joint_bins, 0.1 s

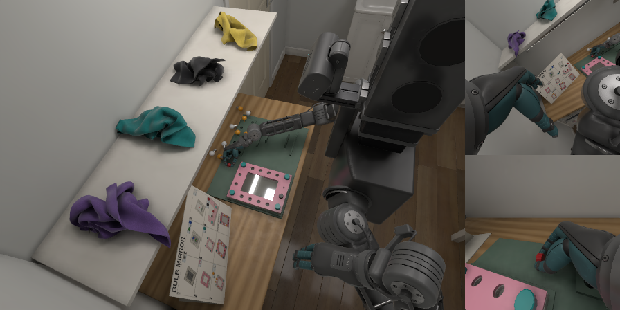R joints 18 27 -36 81 59 -31 24, 567 -89 28, -2 68 -73, 100 3 0, 9, tips 15 28 125, 16 60 126, 6 44 73, -10 40 65. L joints 112 134 -24 138 142 -114 23, 72 374 574, 0 0 -100, -100 0 0, 96, tips 15 12 123, 21 -106 124, 4 -106 125, -13 -107 122. Torso joints 660. Base. Camera 159 537 1250, 28 -47 -84, -93 -36 -11

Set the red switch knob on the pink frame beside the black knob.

128 127 129 137 102 118 144 0 128 129 128 128 128 128 128 128 127 128 128 127 128 128 128 128 128 128 128 255 128 128 128 128 128 128 128 128 128 128 128 128 128 128 128 128
